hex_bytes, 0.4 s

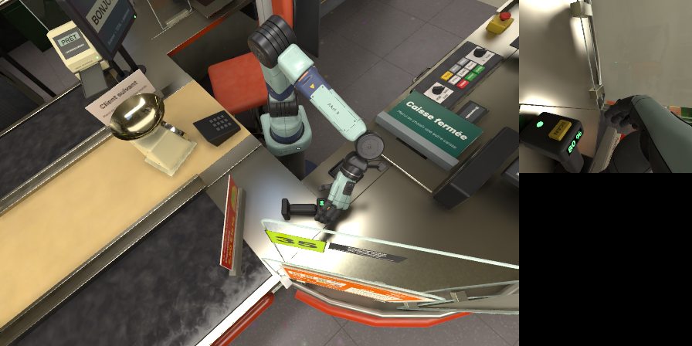R 65 833 288, -66 75 5, -1 5 -100, 86, tips 15 -4 124, 21 98 125, 4 97 125, -13 98 122, -28 98 106. Camera 949, -15 89 44, 99 16 0

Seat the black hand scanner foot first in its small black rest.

8C67B38357E96F988A1A0800800800800800800800800800800800800800800800
